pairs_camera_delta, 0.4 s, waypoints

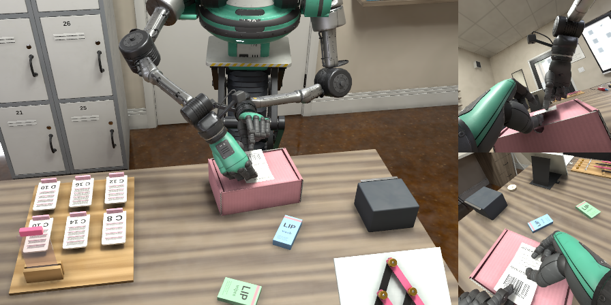R 57 41 1349, 43 38 82, 36 76 -54, 12, tips 15 28 124, 15 65 126, 6 44 75, -10 40 67, -21 39 60. L 54 -10 1404, 0 91 -41, -28 40 87, 10, tips 15 -29 125, 15 -65 125, 6 -43 74, -10 -40 66, -22 -39 60. Base. Camera 937, 0 -80 -60

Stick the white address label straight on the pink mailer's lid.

R: position x=+0 y=+6 z=+4 rotation rx=+0.5 ry=-0.2 rz=+0.3 grip=+8 thumb thumb_x=+0 thumb_y=+0 thumb_z=+0 index index_x=-2 index_y=+16 index_z=+0 middle middle_x=+0 middle_y=+0 middle_z=+0 ring ring_x=+0 ring_y=+0 ring_z=+0 little little_x=+0 little_y=+0 little_z=+0 | L: position x=+0 y=+2 z=-1 rotation rx=+0.1 ry=+0.0 rz=+0.0 grip=-1 thumb thumb_x=+0 thumb_y=+0 thumb_z=+0 index index_x=+0 index_y=+0 index_z=+0 middle middle_x=+0 middle_y=+0 middle_z=+0 ring ring_x=+0 ring_y=+0 ring_z=+0 little little_x=+0 little_y=+0 little_z=+0 | base forward=+0 left=+0 turn_left=+0.0
